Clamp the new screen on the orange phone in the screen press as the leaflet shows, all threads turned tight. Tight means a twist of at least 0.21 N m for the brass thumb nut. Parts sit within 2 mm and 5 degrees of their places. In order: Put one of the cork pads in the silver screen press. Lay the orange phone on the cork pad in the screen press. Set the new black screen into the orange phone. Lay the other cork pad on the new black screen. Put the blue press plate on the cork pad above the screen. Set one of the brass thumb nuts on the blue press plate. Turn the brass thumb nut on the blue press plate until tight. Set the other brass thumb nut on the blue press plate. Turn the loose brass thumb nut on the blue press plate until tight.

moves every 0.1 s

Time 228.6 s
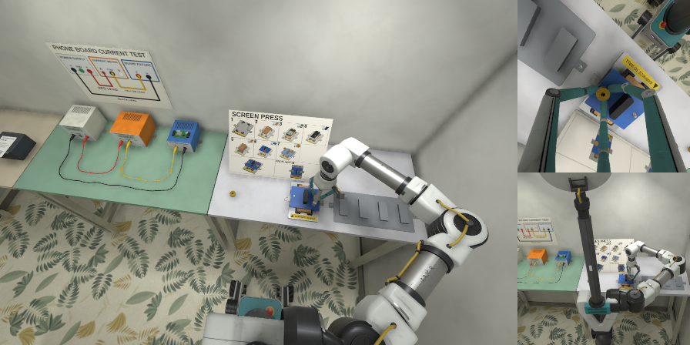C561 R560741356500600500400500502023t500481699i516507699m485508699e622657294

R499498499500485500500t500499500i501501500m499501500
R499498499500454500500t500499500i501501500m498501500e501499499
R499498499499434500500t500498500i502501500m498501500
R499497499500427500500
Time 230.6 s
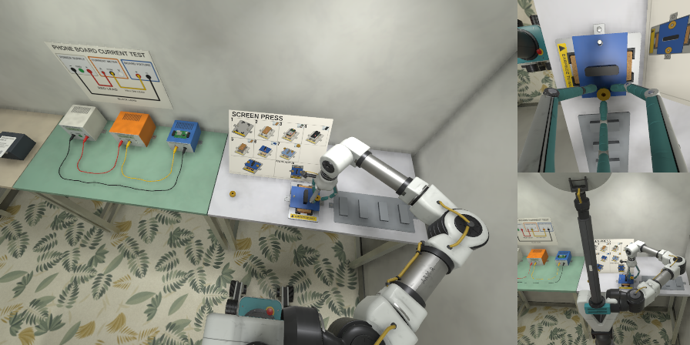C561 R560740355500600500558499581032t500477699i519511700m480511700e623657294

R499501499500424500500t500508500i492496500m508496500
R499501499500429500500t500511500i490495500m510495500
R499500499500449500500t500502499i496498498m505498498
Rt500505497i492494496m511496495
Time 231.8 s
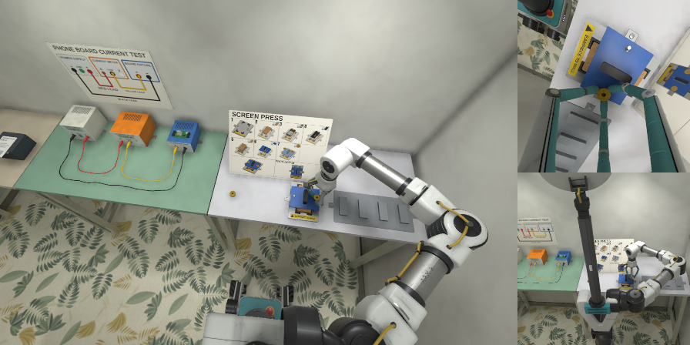C561 R560741356500600500529500596022t500482698i516508699m485509699e623658294

R498499499500574500500t500506498i488495496m510495496e501500499
R498499499500575500500t500508498i487495495m512494496
R498499499500575500500t500509497i485494494m513493495
R498499500500576500500t500507498i487494495m512493496
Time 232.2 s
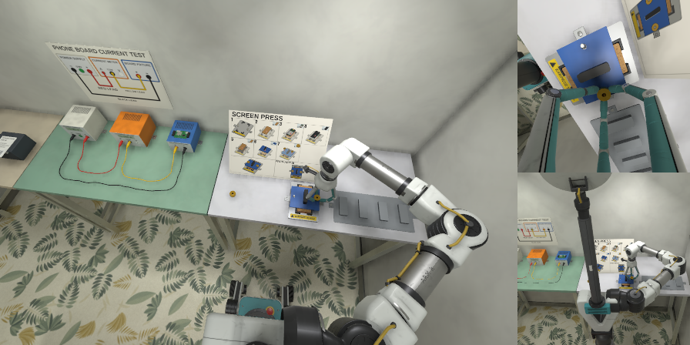C561 R560741356500600500592500538021t500483698i515508699m485509699e623658294

R499499500500576500500t500505499i488495496m510494497e501499499
R499498500500576500500i489495497
R499498500500576500500t500506498i488494496m511494496
R499499499500576500500t500505499i489495497m510495497
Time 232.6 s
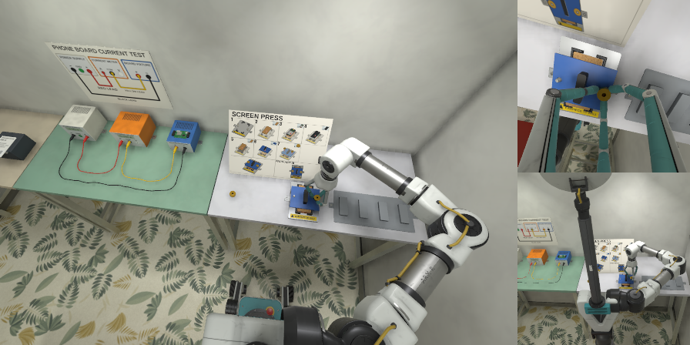C561 R560741355500600500587500451022t500483698i515509699m485509699e623657294

R499499499500576499500t500506498i487494496m512494496e501500499
R499499499500576499500t500505499i489495497m510495497
R499499500500576499500
R499499499500576500500
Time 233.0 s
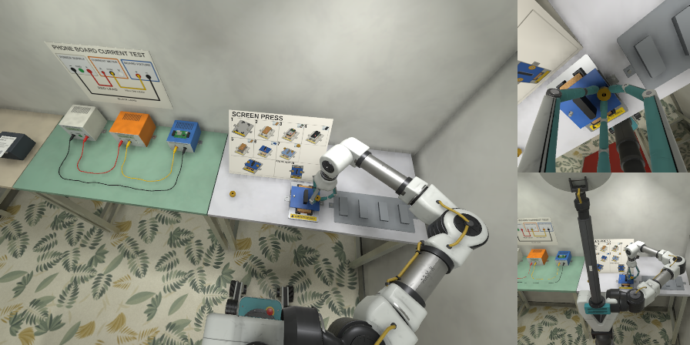C561 R560741355500600500516500401022t500483699i516509699m485509699e623657294

R499499499500576500500e501499498
R499499499500576500500
R499499499500576500500
R499499499500576500500i488496496m509494497
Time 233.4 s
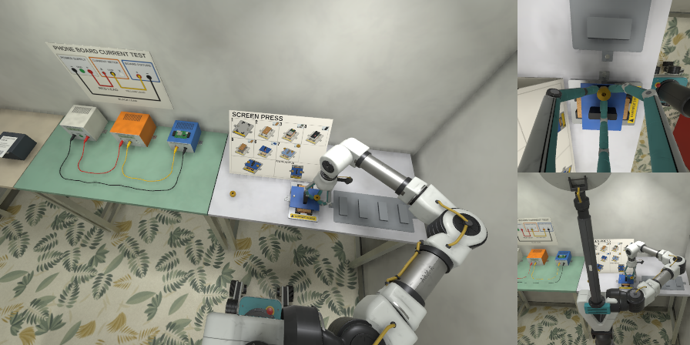C561 R560742356500600500433500426022t500482699i516508699m485509699e623658294

R499499499500576500500e501500499
R499499499500576500500
R499499499500562500500t500503499i494498498m505498498
R499498499500538500500t500501500i501500500m500501500
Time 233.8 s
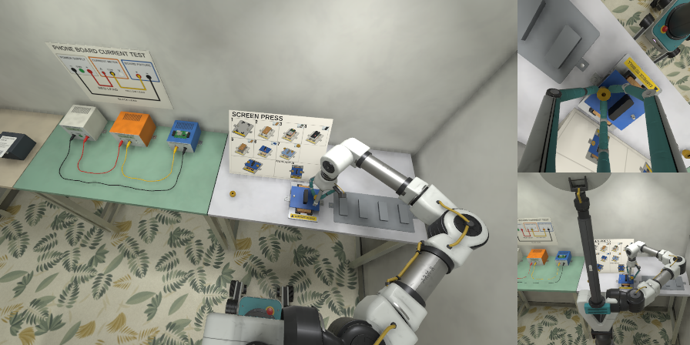C561 R560741356500600500400500498023t500482699i516508699m485509699e623657294

R499498499500504500500t500499500m499501500
R499498499500468500500t500498500i501501500m499501500
R499497499500442500500t500498500i501501500m498501500e500499500
R499497499500429500500t500498500i502501500
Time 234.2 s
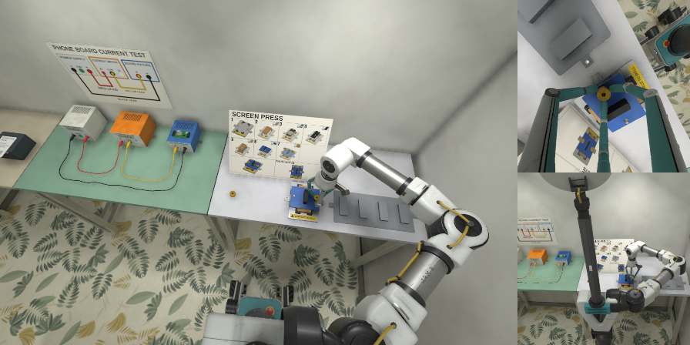C561 R560741356499600500407499462027t500480699i518510699m483510699e623657294

R499496499500426500500t500499500
R498497499500425499500m499501500
R498497499500424500500i501501500m499501500e500499500
R498498499500424500500t500499500m499501500
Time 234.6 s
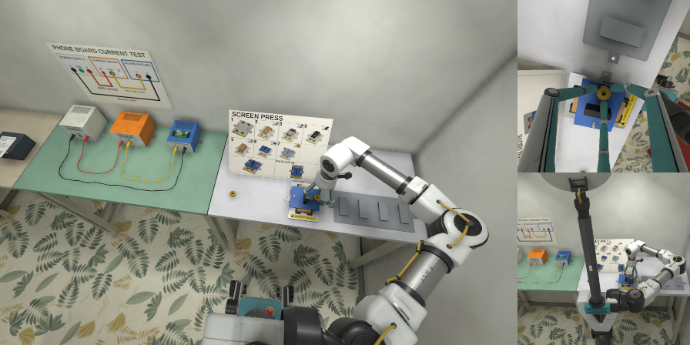C561 R560740355500600499471499404030t500479699i519510699m482511699e623657294

R499498499500424500500m499500500
R499498499501424500500t500499501m499500500
R499498499501424500500
R499499499500425500500e501500499
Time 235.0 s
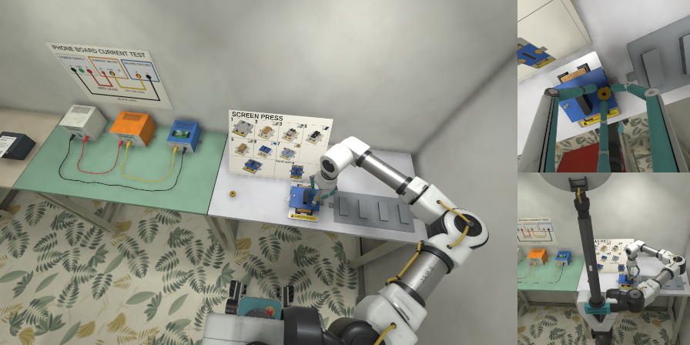C561 R560740356500600500557500418032t500478700i520511699m481511699e623657294

R499499499500425500500
R499499499500424500500
R499498499500424500500
R499498499500424500500e502500498
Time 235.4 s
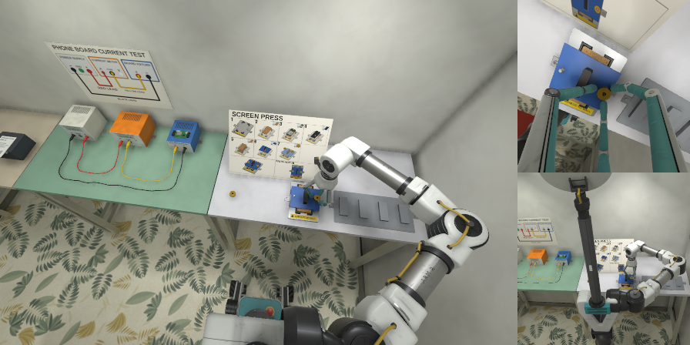C561 R560739355500600500600500493032t500478700i520511699m481511699e623657294

R499499499500424500500
R499500499500424500500
R499500499500424500500
R499500499500425500500e501501498
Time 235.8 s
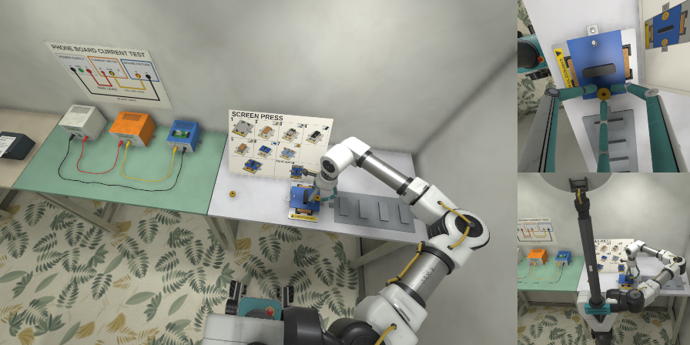C561 R560739355500600500567500574032t500478700i520511699m481511699e623657293

R499501499500425500500t500506500i495498500m505497500
R499501499500424500500t500511500i490495500m510495500
R499501499500437500500t500504499i496498499m504498499
R499500500500461500500t500507497i492495497m509495497
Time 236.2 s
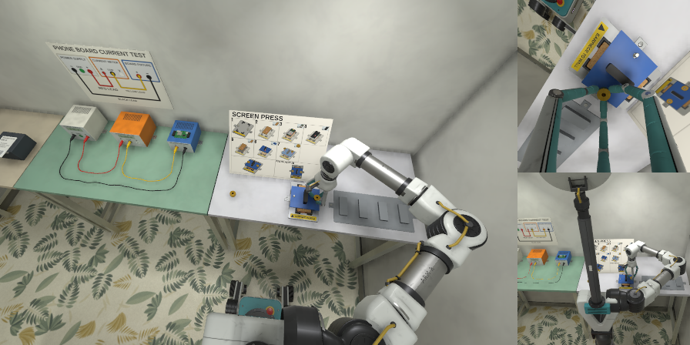C561 R560741356500600500492500600024t500482700i515509700m484509700e623658294

Rt500511495i487492494m515492494
Rt500512495m515492494
Rt500512496
hold
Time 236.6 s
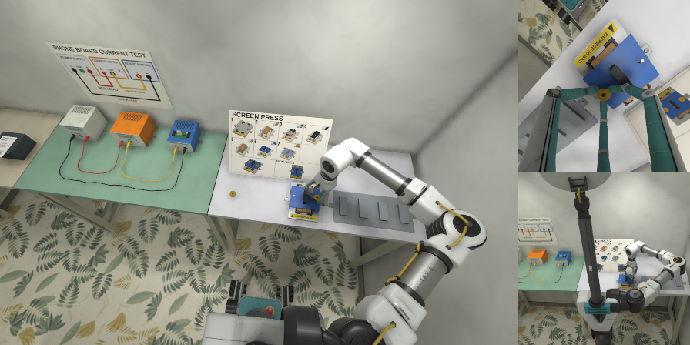C561 R560741356500600500484500599021t500483699i515508699m485508699e623659294

R499499500500504500500t500511497
R499499499500525500500e501498499
R499499499500549500500
R499499499500566500500i486495495m513491495
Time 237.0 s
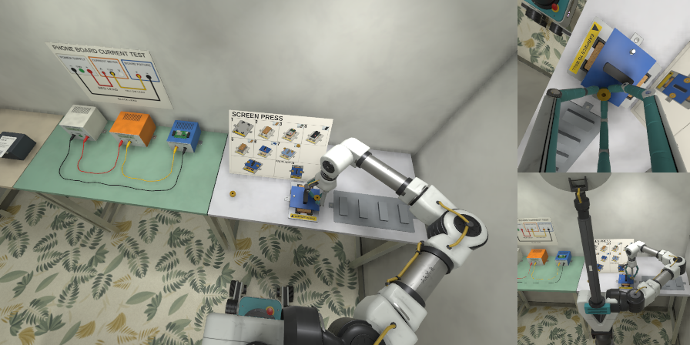C561 R560741356500600500518500598021t500483699i515507699m486509699e623658294

R499499499500573500500
R499499499500575500500e501499499
R499499499500576500500
R499499499500576499500i485496495m512490495
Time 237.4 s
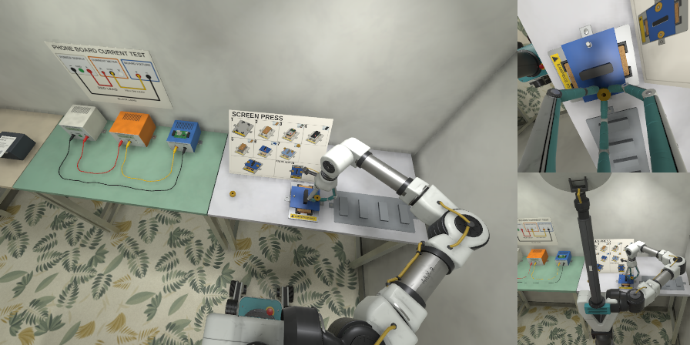C561 R560740355500600500588500548021t500483699i515507699m486509699e623657293

R499499499500576499500
R499499499500576500500
R499499499500576500500e501499499
R499499499500576500500
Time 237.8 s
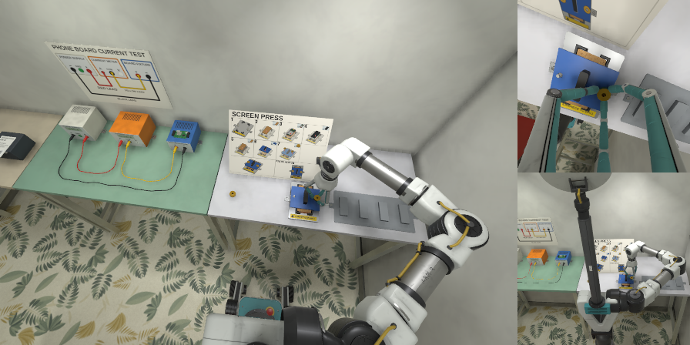C561 R560740355500600500592500461021t500483699i515508699m485509699e623657293

R499499499500576499500
R499499499500576500500
R499499499500576500500
R499499499500576500500t500510497i485496495m512489495e501499498
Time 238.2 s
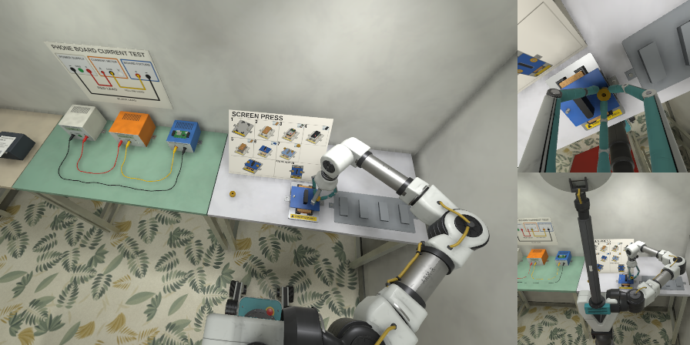C561 R560740355500600500527500404021t500483699i515508699m485509699e623657293

R498499499500575499500
R498499499500575499500
R498499499500576500500
R498499499500576500500e501500499
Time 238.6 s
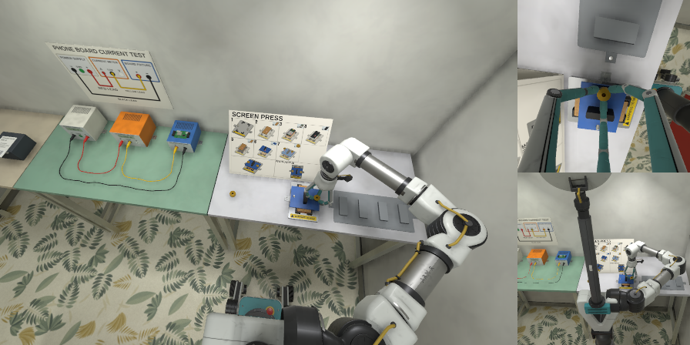C561 R560741356500600500442500419021t500483699i515508699m485508699e623658294

R498499499500576500500
R498499499500576500500
R498499500500572500500t500508498i489497497m510492496
R498498500500551500500t500503499i496499499m503497499
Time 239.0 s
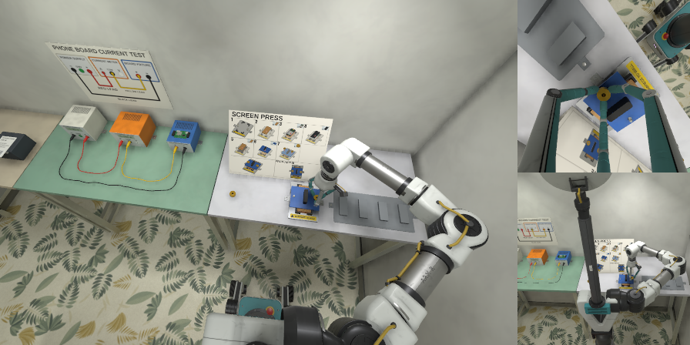C561 R560741356500600500400500492022t500483699i515508699m484508699e623657294

R498498500500523500500t500499500i501500500m499500500
R498498500500485500500t500499500i501501500m499501500e501498499
R499498500500454500500t500499500i501502500m498501500
R499497499500434500500t500499500i501502500m498501500
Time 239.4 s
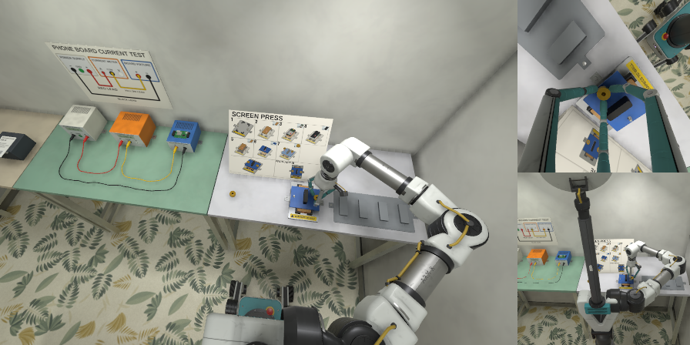C561 R560740356500600500404499472026t500480699i517510699m483509699e622657294

R499497499500427500500
R499497499500425500500e501500499
R499497499501424500500
R499498499501424500500
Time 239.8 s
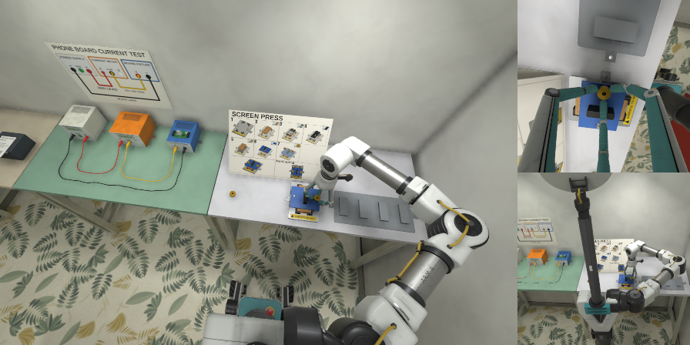C561 R560740355500600500461500408028t500480699i518510699m482510699e623656294

R499498499500424500500t500499500i501500500m499501500
R499499499500424500500i501500500e501500499
R499499499500424500500
R499499499500424500500t500499500i501501500
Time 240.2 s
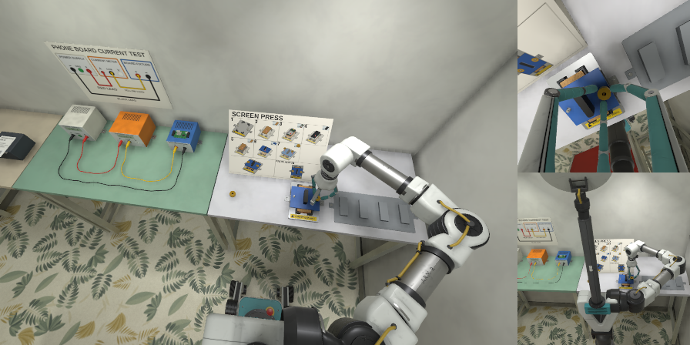C561 R560739355500600500548500412030t500479699i518510699m481511699e623656294

R499498499500425500500
R499499499500425500500e501500498
R499499499501424500500
R499499499501424500500
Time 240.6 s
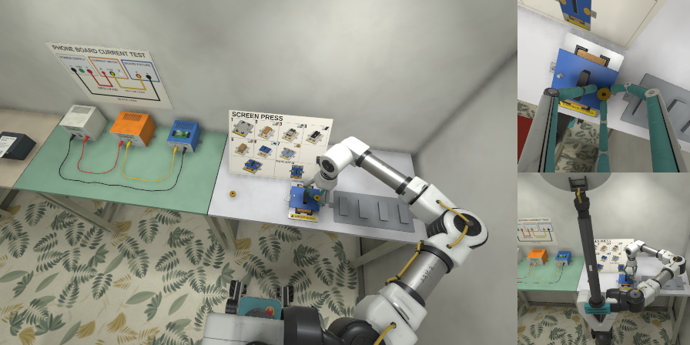C561 R560740356500600500598500482031t500478699i519511699m481511699e623657294

R499500498500424500500
R499500499500424500500e501501499
R499500499500424500500
R499500499500424500500
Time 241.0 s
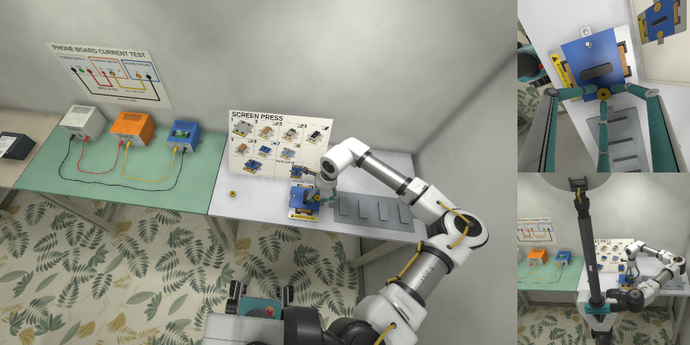C561 R560740355500600500575500566031t500478699i519511699m481511699e623657294

R499500499500425500500t500502500i498499500m502499500
R499501499500425500500t500507500i494496500m507497500e501501499
R499501499500429500500t500503500i498499500m502499500
R499500499500449500500t500504499i494497498m506497498
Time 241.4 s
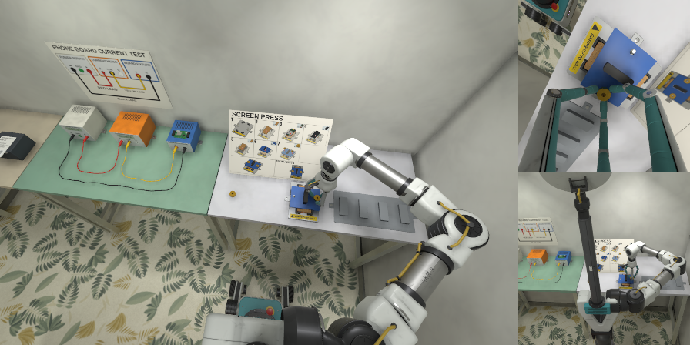C561 R560741355500600500499500600025t500481699i516510699m483509699e623657293

R499500499500473500500t500508497i489493496m511494496
R499499500500490500500t500510497i488493496m513494496
Rt500507498i492494497m510496497
hold
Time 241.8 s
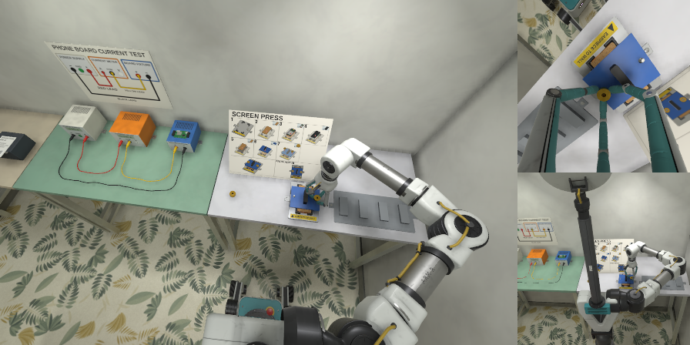C561 R560741355499600500484500599022t500482699i515509699m484508699e623658293

hold
R499499499500525500500
R499499499500550500500
R499499499500568500500e500499499
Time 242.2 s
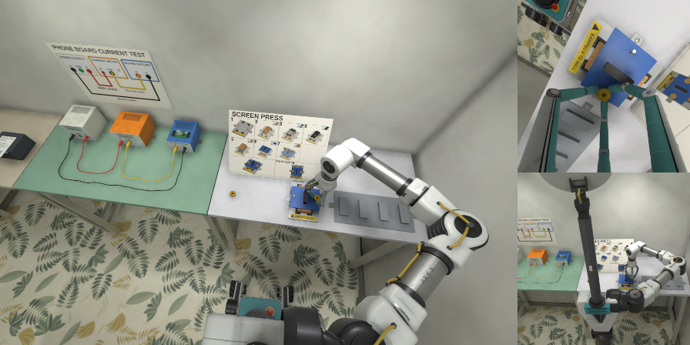C561 R560741355499600500518500598022t500482699i516507699m486510699e623658293

R498499499500574499500i490497497m508494497
R498499499500575499500
R498499499500576500500
R499499499500576500500t500507498i489498497m509492497
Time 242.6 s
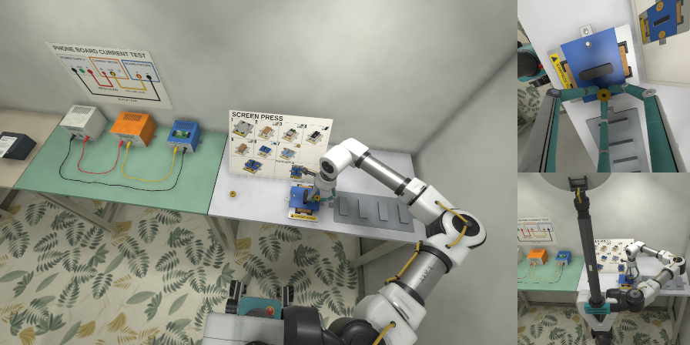C561 R560742356500600500588500548022t500483699i516507699m485510699e623658294

R499499499500576500500e502499498
R499499499500576500500
R499499499500576500500i488497497
R499499499500576500500t500508498m510491496
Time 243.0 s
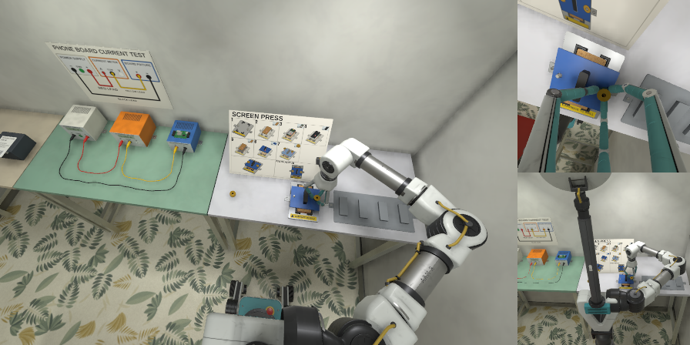C561 R560742356500600500592500461022t500483699i515508699m485509699e623658294

R499499499500576499500e500500500
R499499499500576499500i487497496
R498499499500576500500t500508497
R498499499500576500500m511490495e501500499
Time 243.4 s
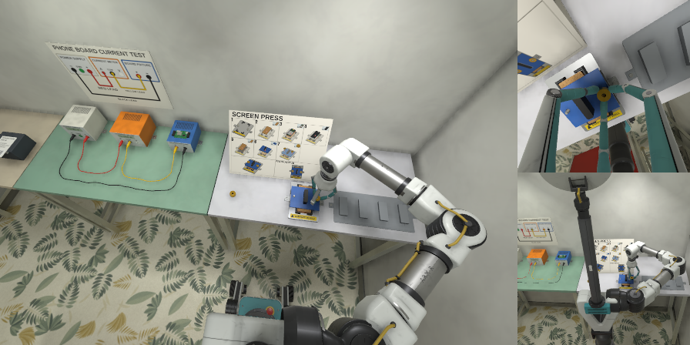C561 R560742356500600500527500404021t500483698i515508699m485509699e623658294

R498499499500576500500t500509497i486496496m512490495
R498499499500576500500i485496495
R498499499500575500500t500510497
R498499499500575500500m512490495e501500499
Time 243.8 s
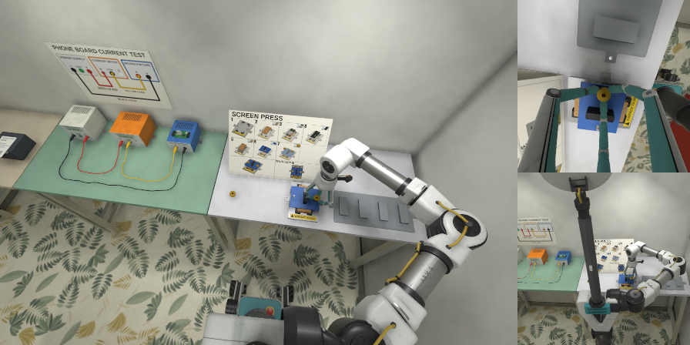C561 R560742356500600500442500419021t500483698i515508698m485509699e623658294

R498499499500576500500
R498499500500576500500
R498499500500572500500t500507498i489498497m510493496
R498498500500551500500t500503499i496499499m503497499
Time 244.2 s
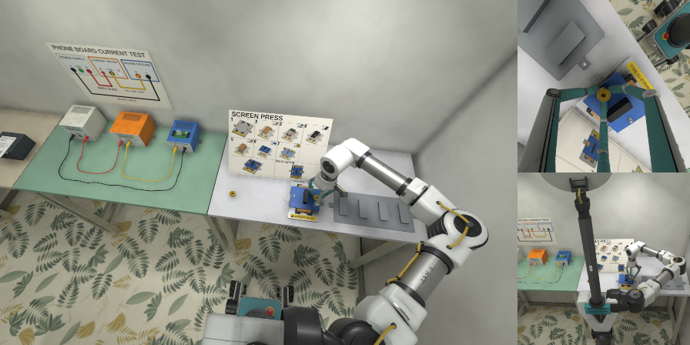C561 R560741355499600500400499492022t500482698i515508698m485508699e623658294

R498497500500523500500t500499500i501500500m499500500
R499497500500485500500t500499500i501501500m499501500e501497499
R499497500500454500500t500499500i501502500m498501500
R499497500500434500500
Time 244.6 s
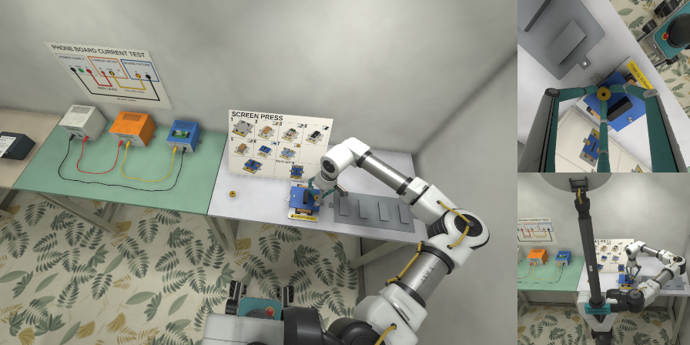C561 R560740355499600500404499472026t500480699i517510699m483509699e623657294

R499497499500427500500
R499497499501425500500e501500498
R499497499501424500500
R499497499501424500500
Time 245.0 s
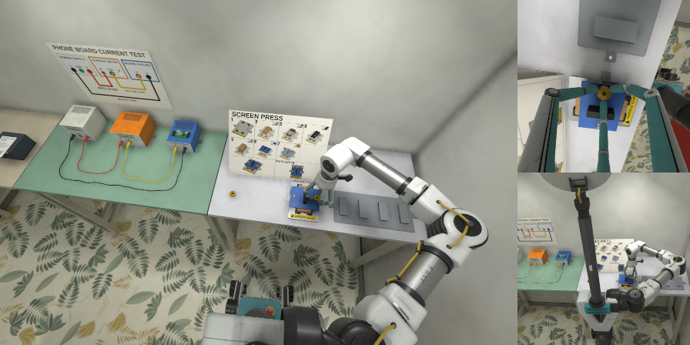C561 R560741356500600500461500408027t500480698i517510699m482510699e623657294

R499499499500424500500
R499499499500424500500e501500499
R499499499500424500500
R499498499501424500500t500499500i501500500m499501500
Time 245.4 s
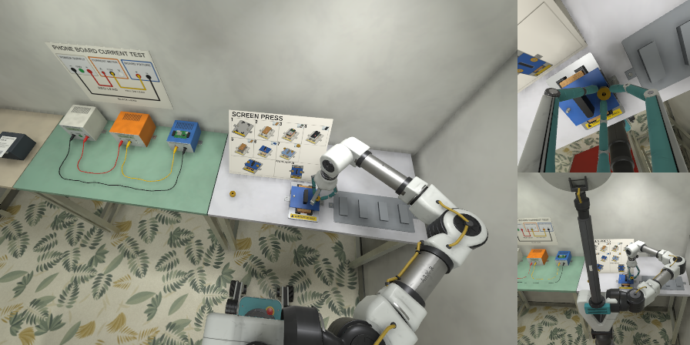C561 R560740356500600499548499412027t500480698i517510699m482510699e623657294

R499498499501425500500
R499498499501425500500i501500500
R499499499500424500500t500499500i501501500e501499499
R499499499500424500500t500499501
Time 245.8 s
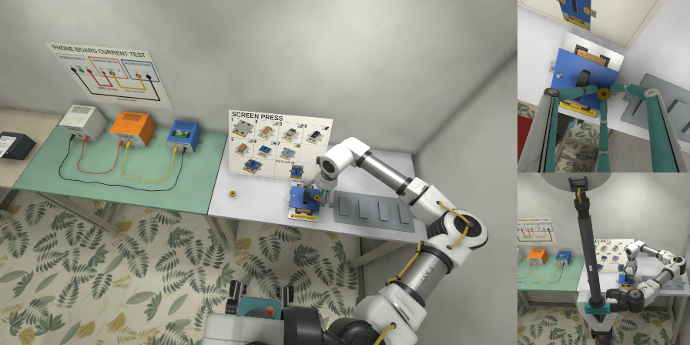C561 R560740356500600500598500482030t500479699i519510699m481511699e623658294

R499499499500424500500t500498501m499501501
R499499499500424500500i501501501
R499500499500424500500
R499500499500424500500e501501499
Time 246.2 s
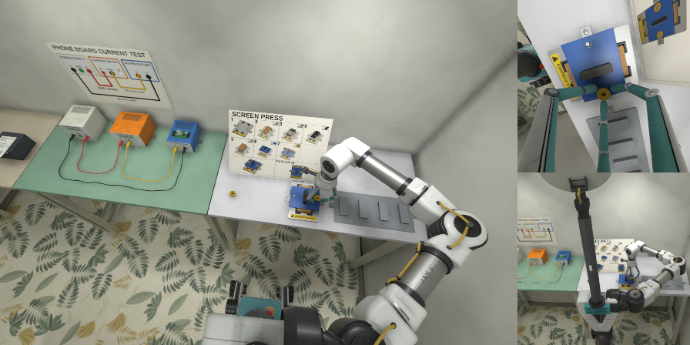C561 R560740355500600500575500566033t500477699i520512700m480512700e623658294

R499501499500425500500t500503500i498498500m503498500
R499501499500425500500t500508500i493496500m508495500
R499501499500428500500t500501499i498499499m502499499
R499500499500449500500t500505498i492496497m508496497e501501499
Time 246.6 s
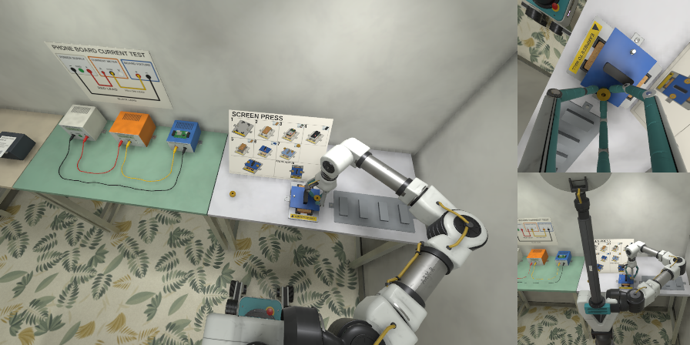C561 R560741355500600500498500600025t500480699i516510700m484509700e623658293

R499499499500473500500t500510497i488492495m513494495
Rt500513497i485490495m516492495
hold
hold
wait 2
